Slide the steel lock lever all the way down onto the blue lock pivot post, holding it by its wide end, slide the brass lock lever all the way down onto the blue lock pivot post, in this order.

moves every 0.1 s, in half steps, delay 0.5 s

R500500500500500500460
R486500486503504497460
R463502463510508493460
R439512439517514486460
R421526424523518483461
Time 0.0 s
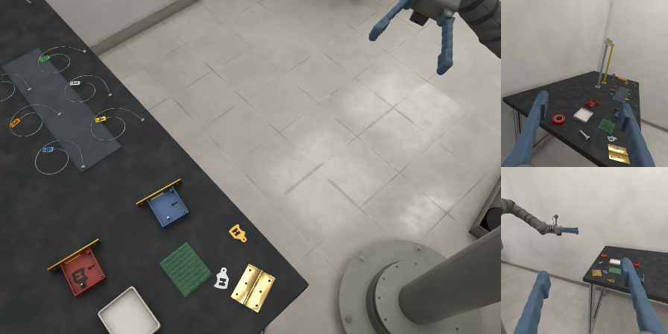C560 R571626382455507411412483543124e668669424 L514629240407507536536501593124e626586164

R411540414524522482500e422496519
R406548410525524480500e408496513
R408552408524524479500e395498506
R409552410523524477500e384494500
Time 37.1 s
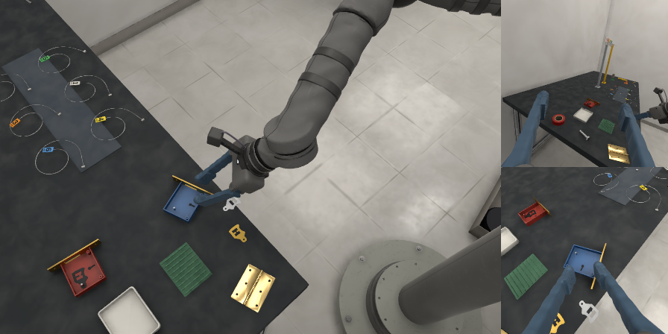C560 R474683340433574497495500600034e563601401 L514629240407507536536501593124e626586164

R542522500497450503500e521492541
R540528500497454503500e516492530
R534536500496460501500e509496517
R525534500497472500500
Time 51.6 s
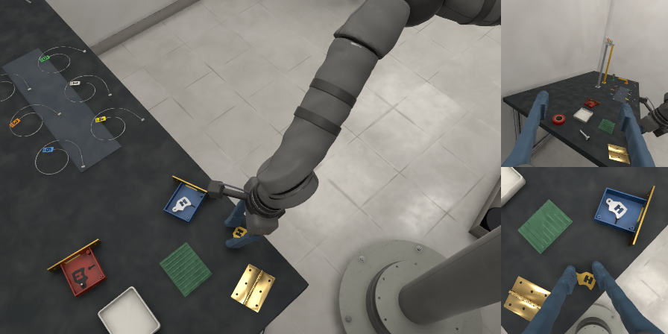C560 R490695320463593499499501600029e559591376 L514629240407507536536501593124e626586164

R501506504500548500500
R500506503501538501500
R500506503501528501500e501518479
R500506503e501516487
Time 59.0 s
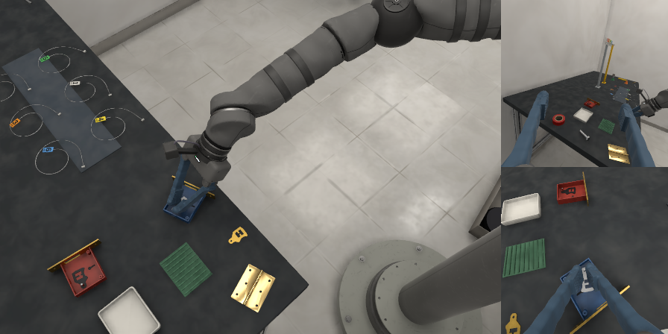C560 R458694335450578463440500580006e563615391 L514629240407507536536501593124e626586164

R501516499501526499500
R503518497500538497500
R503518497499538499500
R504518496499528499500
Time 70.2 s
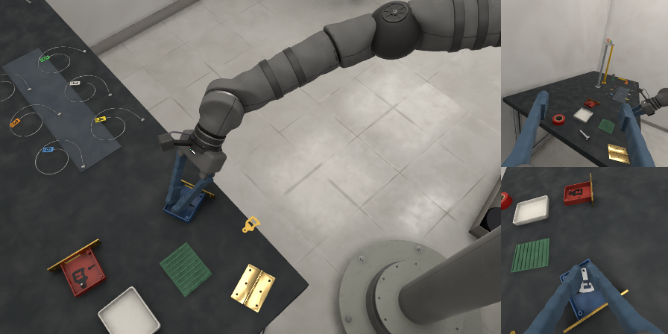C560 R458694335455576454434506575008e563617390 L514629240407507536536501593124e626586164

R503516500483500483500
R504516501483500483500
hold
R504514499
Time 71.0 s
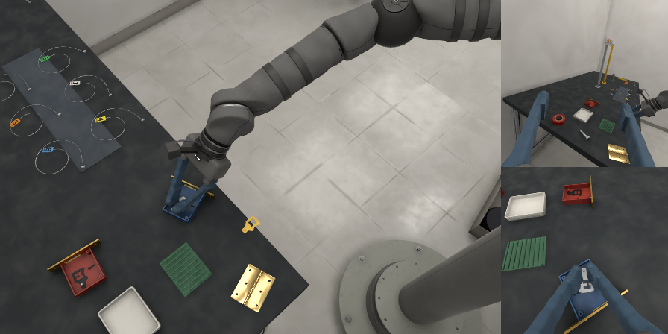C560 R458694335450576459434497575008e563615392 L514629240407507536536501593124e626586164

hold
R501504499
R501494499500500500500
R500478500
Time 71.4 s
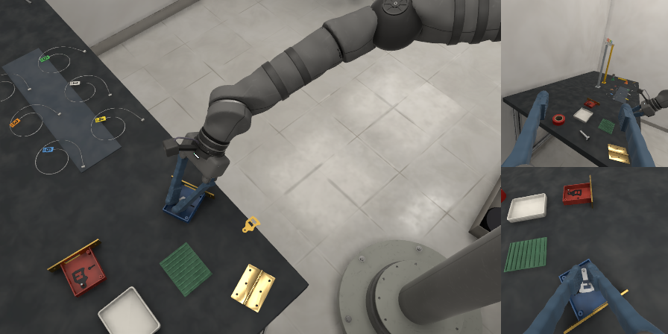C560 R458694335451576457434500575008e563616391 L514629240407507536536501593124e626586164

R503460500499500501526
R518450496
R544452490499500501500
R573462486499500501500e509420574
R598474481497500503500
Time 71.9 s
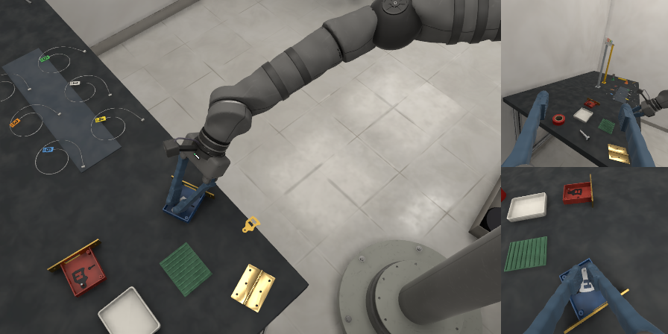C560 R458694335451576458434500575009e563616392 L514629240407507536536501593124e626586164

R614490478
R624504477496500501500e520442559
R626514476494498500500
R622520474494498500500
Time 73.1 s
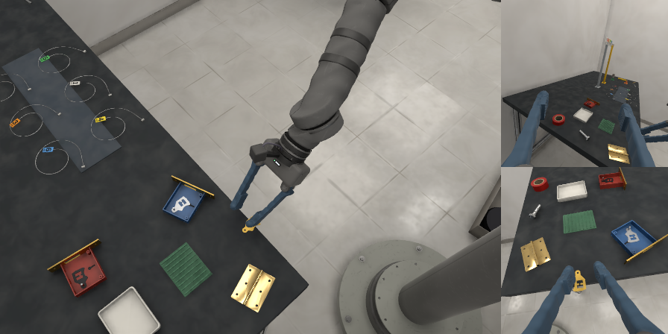C560 R497689327448572455435500576034e570602419 L514629240407507536536501593124e626586164

hold
R499508501
R499514501
R499518501
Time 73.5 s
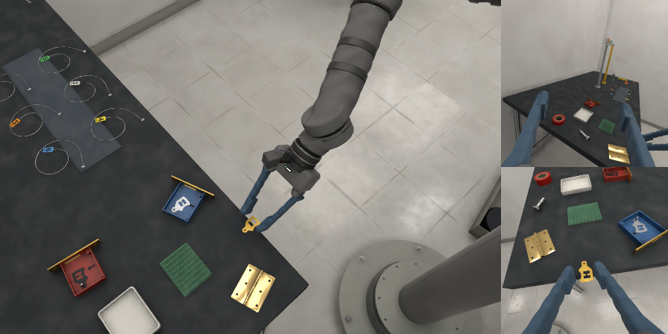C560 R501693327447572455435500576034e572608421 L514629240407507536536501593124e626586164

R500516500
R500512500
hold
R500504500
hold
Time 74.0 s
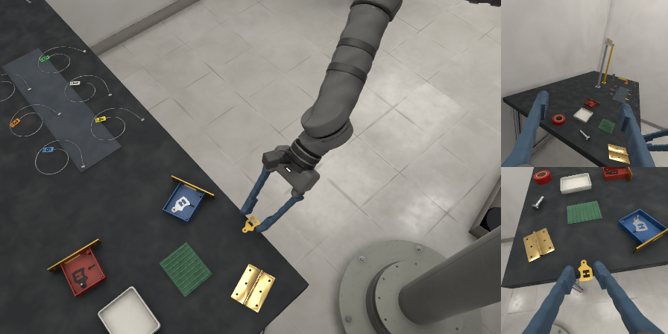C560 R501694327447572455434500576034e572608421 L514629240407507536536501593124e626586164

R499502499500500500485
hold
R500500500
R500500500
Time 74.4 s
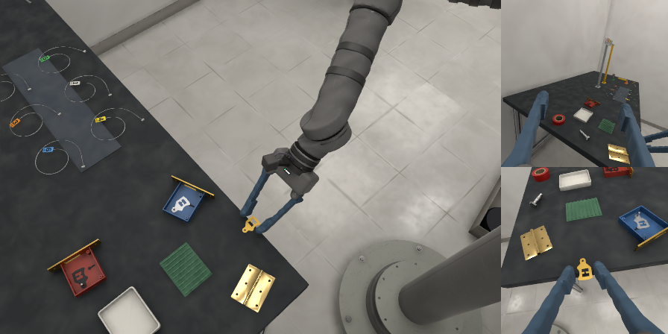C560 R501696327447572455434500576034e572610420 L514629240407507536536501593124e626586164

hold
hold
hold
hold
R499496499
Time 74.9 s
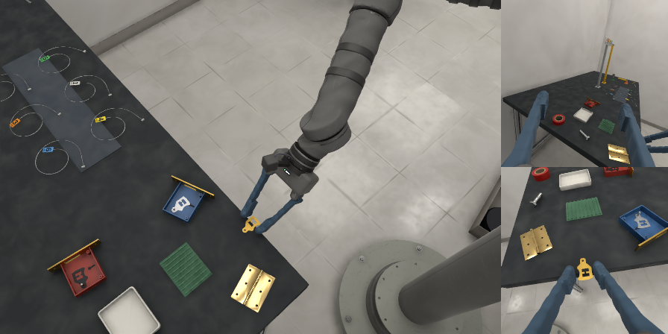C560 R501696327447572455434500575026e572610420 L514629240407507536536501593124e626586164

R497490497
R494480494
R489472494
R475464497501500499500
R456460507503502494500e476434473
R429462523507502490500e467416453
R404466537510504487500e466426444
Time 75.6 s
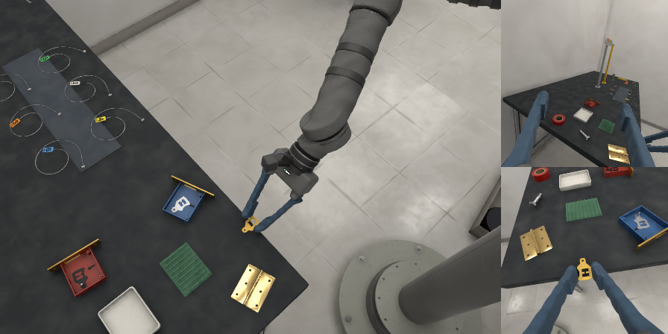C560 R501696327447572455434500576025e572610420 L514629240407507536536501593124e626586164

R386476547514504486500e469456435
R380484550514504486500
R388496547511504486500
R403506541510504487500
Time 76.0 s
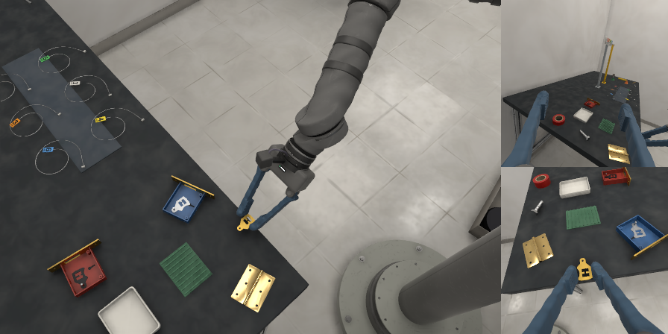C560 R496690327448573455435500576025e569601417 L514629240407507536536501593124e626586164

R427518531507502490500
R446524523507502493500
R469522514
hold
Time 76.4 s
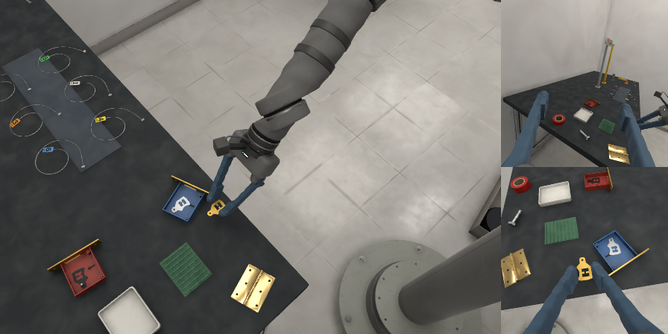C560 R477686334454580462436500577025e564597406 L514629240407507536536501593124e626586164

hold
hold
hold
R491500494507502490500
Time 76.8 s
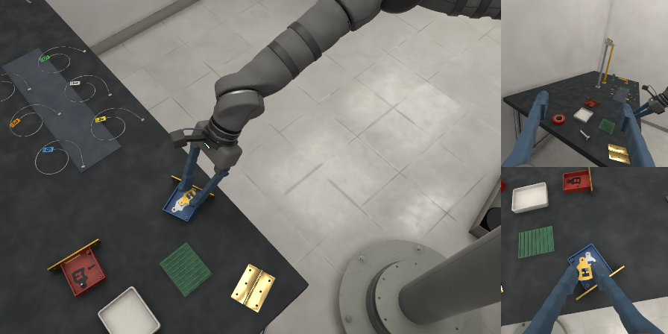C560 R466688339458584466437500578025e562603398 L514629240407507536536501593124e626586164

R486500489514504480500
R484502484514504480500
R489508486
R493508493
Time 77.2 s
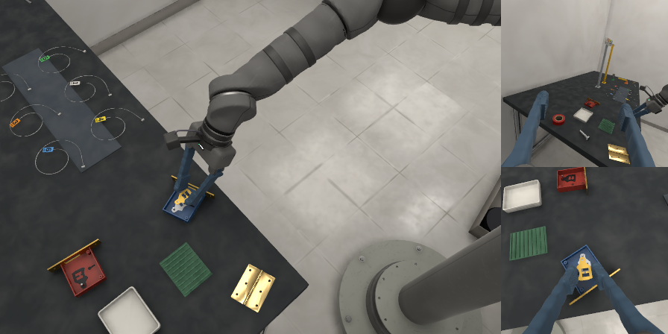C560 R464690340458585467438500578025e562605395 L514629240407507536536501593124e626586164

hold
hold
hold
hold
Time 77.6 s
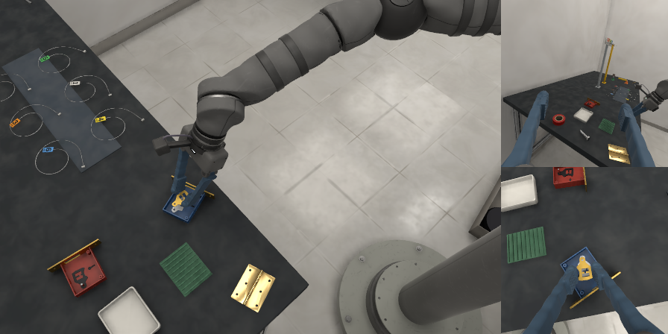C560 R462690339466590473439501579025e560607381 L514629240407507536536501593124e626586164

R501502499
R500504500501500501500
R500504500
R500506500500500503500
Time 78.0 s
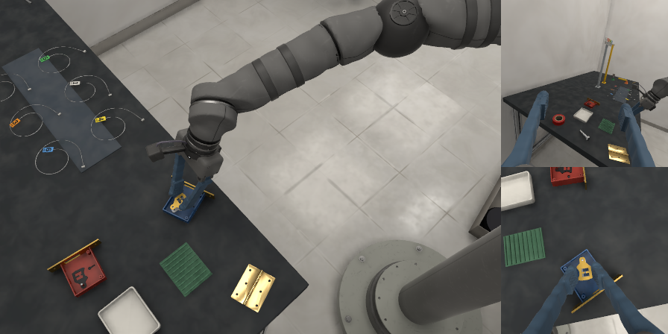C560 R461691338466590474439500579025e560608379 L514629240407507536536501593124e626586164

R500504500497500503500
R501504501496500504500
R501504501494500506500
R501504501496500507500
R501502499494498506500
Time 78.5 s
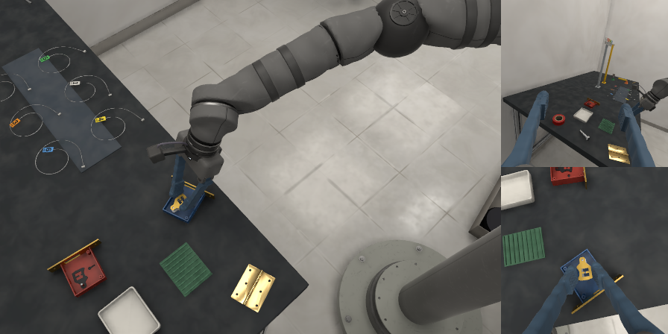C560 R462692338466590474439499579025e560608379 L514629240407507536536501593124e626586164

R503502500496498504500
R500502500
R501502501497500503500
R500502503
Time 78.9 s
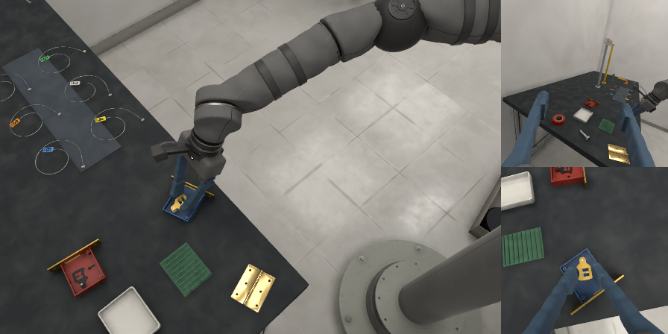C560 R462693338463589473439499580025e560608382 L514629240407507536536501593124e626586164

hold
R500502500
hold
R500504500
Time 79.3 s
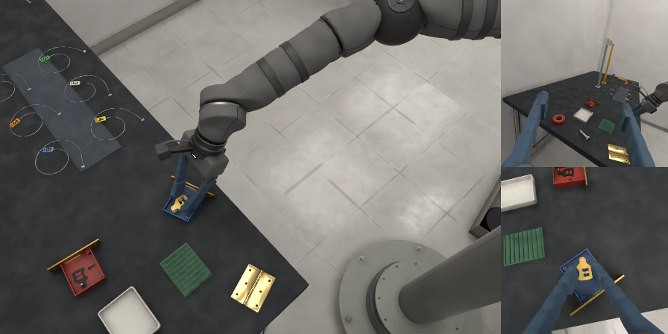C560 R462693338461587470439500579025e561608386 L514629240407507536536501593124e626586164

R500504500501500499500
R500504500504500496500
R501504499
R501504499503500497500
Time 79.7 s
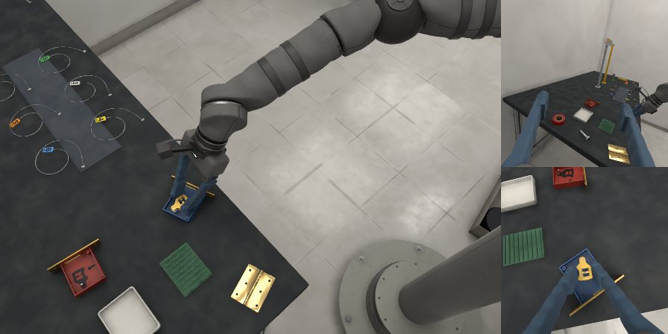C560 R462693338461587470439500579025e561609387 L514629240407507536536501593124e626586164

hold
hold
hold
hold
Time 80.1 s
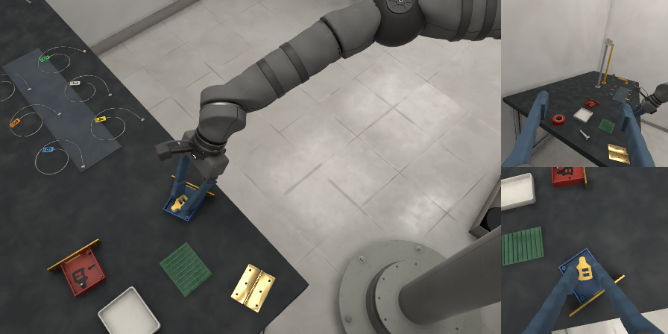C560 R462694338462588471439499579025e561609385 L514629240407507536536501593124e626586164

R500502500
hold
R500504500500500500510
R499502501500500500505
hold
R499498501493500507500
R500496500489500514496
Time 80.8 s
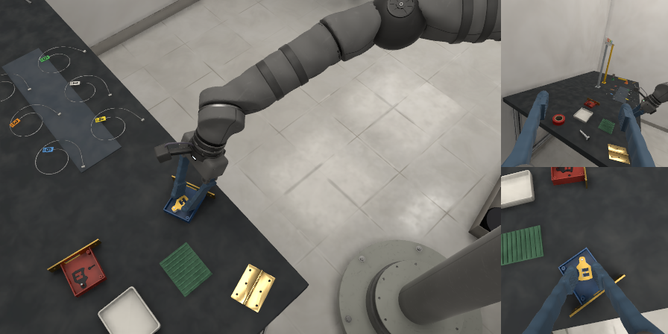C560 R462694338462588471439499579025e561609384 L514629240407507536536501593124e626586164

R501494501483500520500
R500486500483500523490
R497484497484500518500
R494486494490500513494
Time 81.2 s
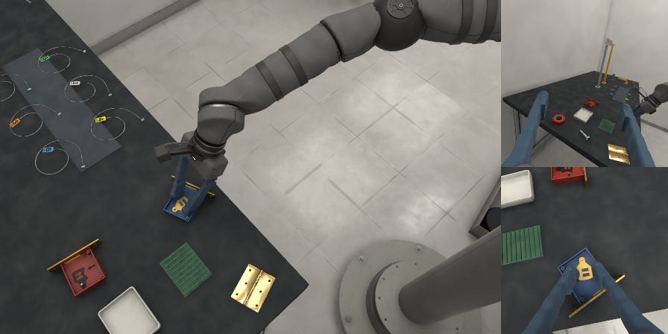C560 R462694338462588471439499579032e561610384 L514629240407507536536501593124e626586164

R490490490493500507500
R487496487494500506500
R483498486497496503500
R486500486499494501500
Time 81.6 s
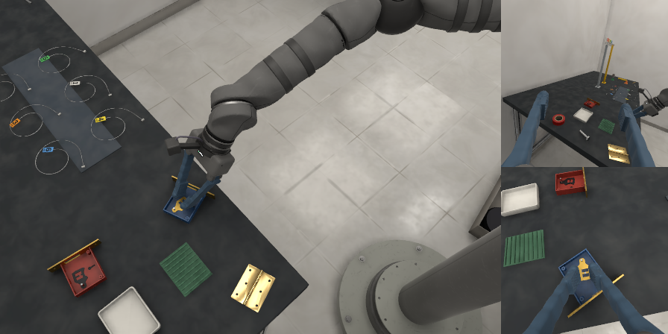C560 R462693338452580464439499579016e562609396 L514629240407507536536501593124e626586164

R490500490
hold
R497502500500498500500
hold
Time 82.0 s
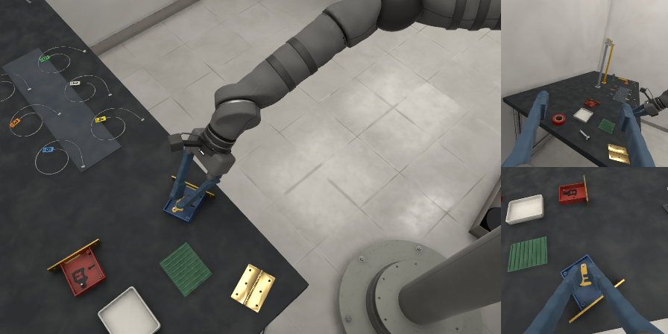C560 R460692337449577461439500579010e563610396 L514629240407507536536501593124e626586164

hold
hold
hold
R500502497507498507500
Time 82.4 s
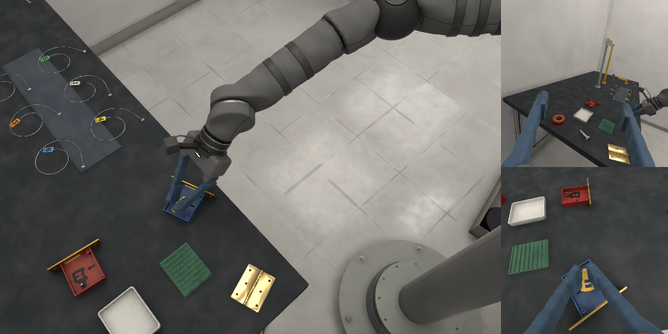C560 R458691335450577460437500578010e563612393 L514629240407507536536501593124e626586164

R501506496513496513500
R501508496514496514500
R500512500513496513500
R500512500
R500514500
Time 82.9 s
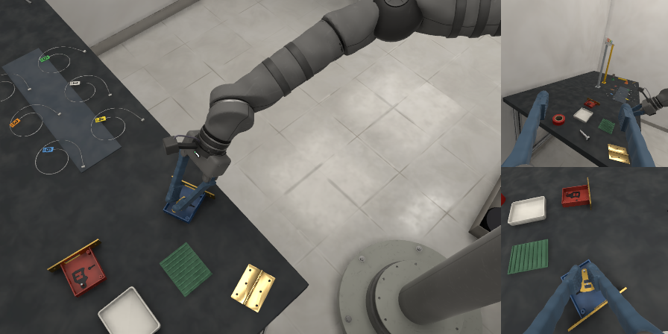C560 R458692335450577459437500577010e563613393 L514629240407507536536501593124e626586164

R500510500
R500510500500500497500
R500510500491502492500
R499512501484502484500
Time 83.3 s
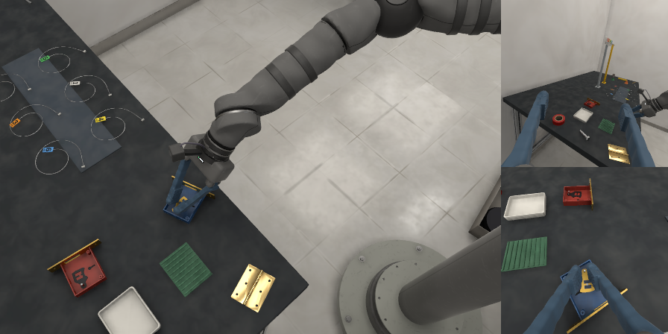C560 R458693335446576464435490576010e562611393 L514629240407507536536501593124e626586164

R499510501476500479500
R500508500474500477500
R501508499480500483500
R503508500
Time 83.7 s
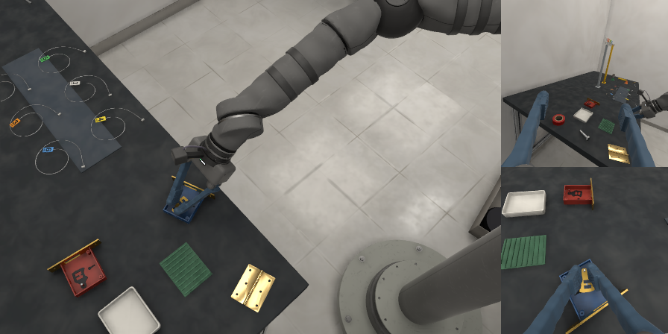C560 R458694335445576464435488575010e562611393 L514629240407507536536501593124e626586164

R503510500503500503500
R503510500513500510500
R504510499513500510500
hold
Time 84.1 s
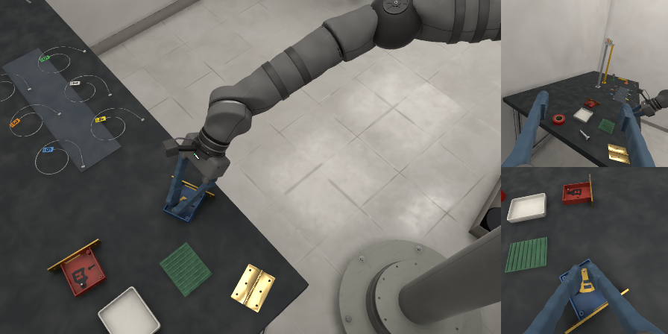C560 R458694335454576455435505576010e563617389 L514629240407507536536501593124e626586164

R503508500503500503500
hold
hold
hold
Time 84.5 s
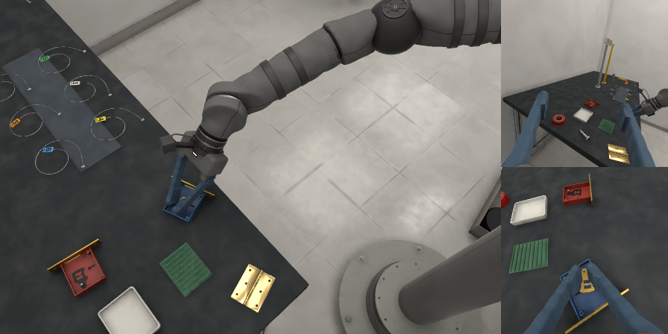C560 R458694335452576457435503576010e563616391 L514629240407507536536501593124e626586164

hold
R501500499
R501492499500500500500
R501480499
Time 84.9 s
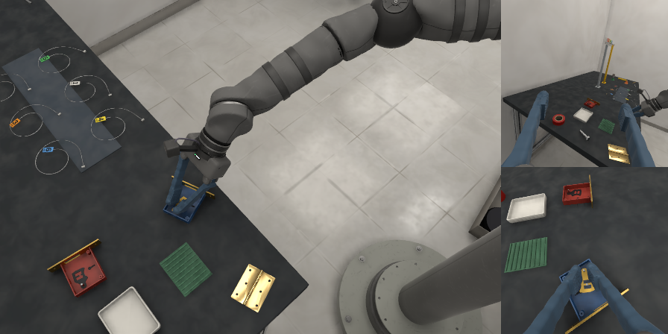C560 R458694335450576458435499576010e563615392 L514629240407507536536501593124e626586164

R500468500500502503500
R499462501500510500500
R497464503500520500540
R500466503500530500540
R501470504500538500540
R504476504500544500540
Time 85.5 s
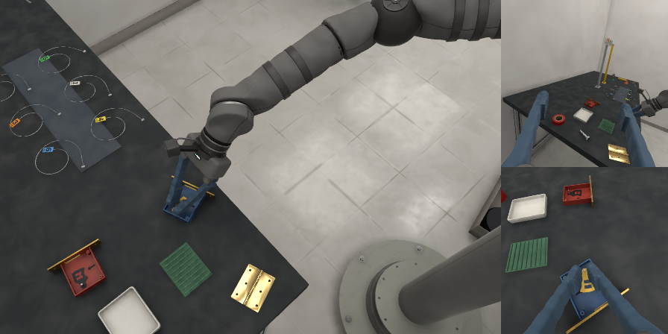C560 R458693335450576458435499576010e563614393 L514629240407507536536501593124e626586164

R506484506499546499540e490440476
R506490508499548499540e494464477
R506494508499548499540e496484479
R504496507499550501515e496492473
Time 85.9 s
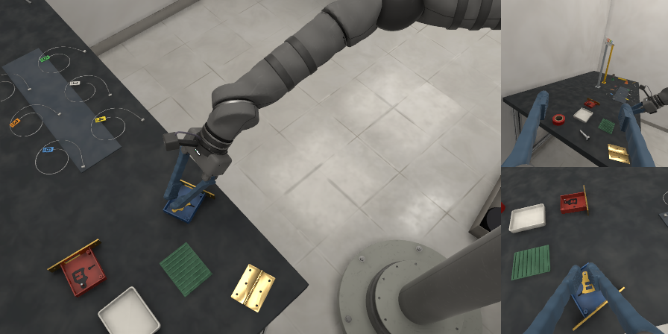C560 R458687335446576463442499582015e562607395 L514629240407507536536501593124e626586164

R503496506500548503500
R503498506500548503500
R504500510501548501500
R507502507500550500500
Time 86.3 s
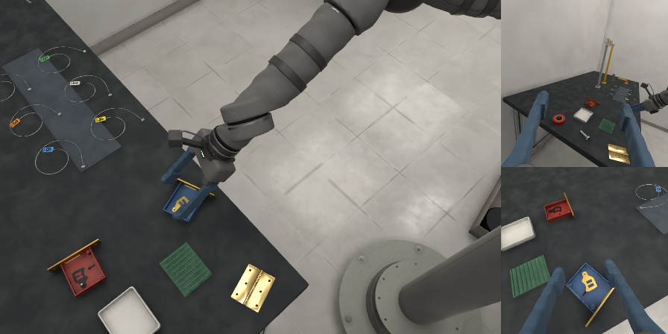C560 R459684336439576477464499593085e560597392 L514629240407507536536501593124e626586164

R507504507500550500500
R507508507500548500500
R507510507500548500500
R507516507501546501500
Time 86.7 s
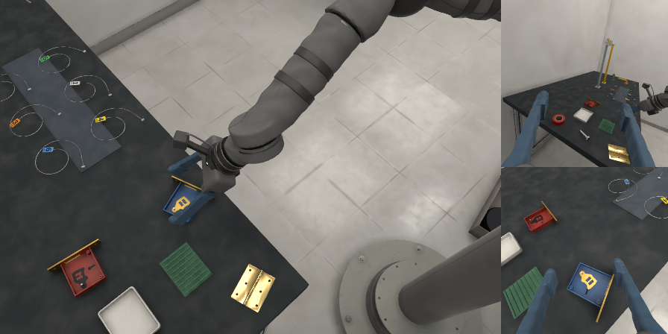C560 R460684337435576494491500600100e560595388 L514629240407507536536501593124e626586164

R507520504501542501500
R506518503501528501500
hold
R501504501
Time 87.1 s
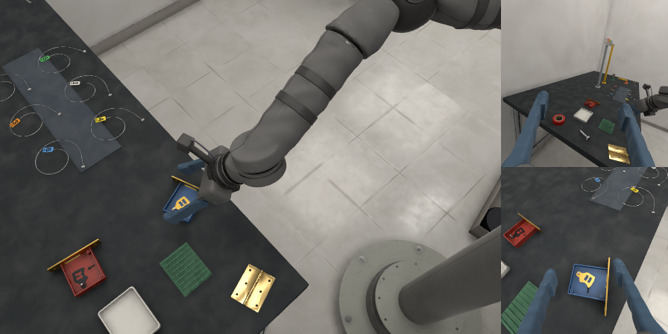C560 R461684339436576514522500598100e559597376 L514629240407507536536501593124e626586164

hold
hold
hold
R501514499499502499500
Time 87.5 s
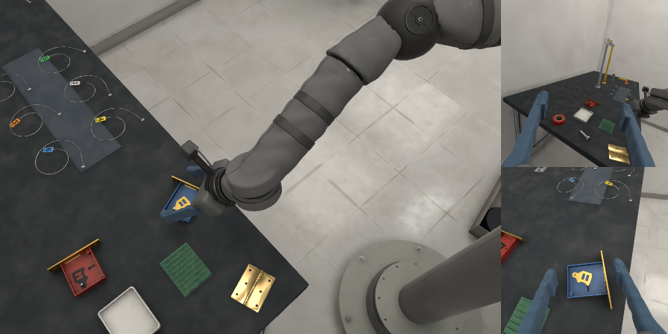C560 R462687340440575528542500591100e559601368 L514629240407507536536501593124e626586164

R500528497500502497494e504532493
R500534497
R500530500500500500489
R500522500
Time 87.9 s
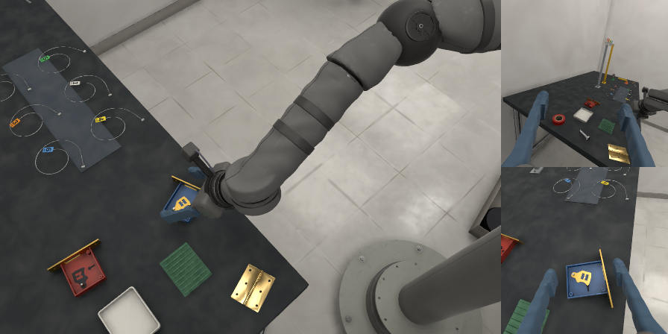C560 R462687340440575529543500590100e559601367 L514629240407507536536501593124e626586164

R500516500
hold
hold
hold
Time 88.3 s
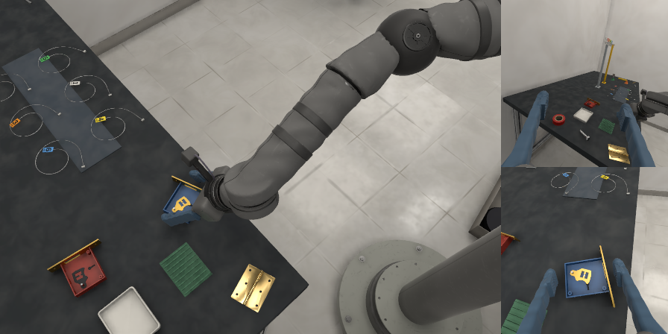C560 R462692339442576529544500590100e560605366 L514629240407507536536501593124e626586164

R500500500500500500486
hold
hold
hold
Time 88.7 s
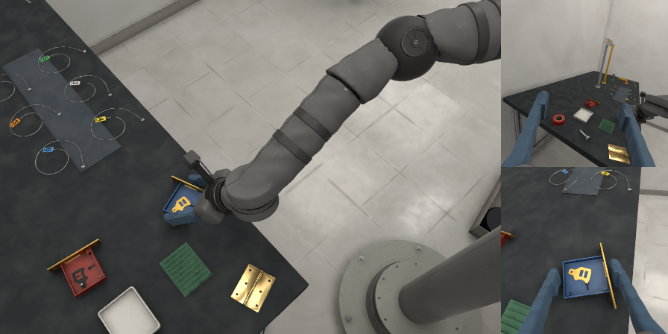C560 R462694339441575529544500590089e560608366 L514629240407507536536501593124e626586164

hold
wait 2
R499500499500494500500
R496500499500486500500
R494500497500480500500
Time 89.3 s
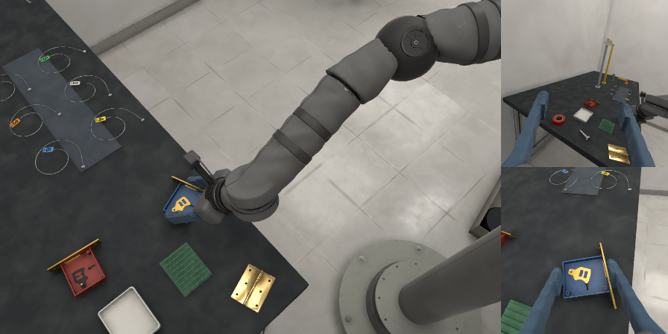C560 R462694339441575529544500590078e560608366 L514629240407507536536501593124e626586164

R492500497500474500500
R490500496500472500500
R490500496500468500500
R489500494500466500500
R489500494500464500500
R489500494500462500500
